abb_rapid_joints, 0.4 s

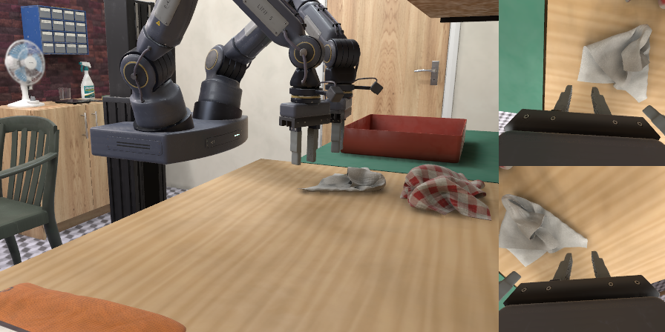R joints -5 40 -10 95 -19 46 34, 500 -227 74, -1 0 -100, -40 -92 0, 37. L joints -25 63 6 71 -27 59 51, 525 -58 74, 0 0 -100, 11 -99 0, 37. Torso joints 515. Base. Camera 836 -1162 281, -44 87 -22, 89 45 0
T_ROB_R: MoveAbsJ [-5.4,40.4,-10.0,94.9,-18.7,46.1,34.3], vmax, fine, tool0;
T_ROB_R: g_MoveTo 36.8;
T_ROB_L: MoveAbsJ [-25.4,62.7,6.0,70.7,-26.8,59.5,51.3], vmax, fine, tool0;
T_ROB_L: g_MoveTo 37.0;
Set_torso [515.4];
Set_base [0.0,0.0,0.0];

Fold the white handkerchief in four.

T_ROB_R: MoveAbsJ [-4.7,45.9,-11.4,95.4,-18.6,39.6,37.6], vmax, fine, tool0;
T_ROB_L: MoveAbsJ [-24.0,67.4,5.6,70.7,-28.6,54.9,52.2], vmax, fine, tool0;
Set_base [0.0,-0.1,0.0];
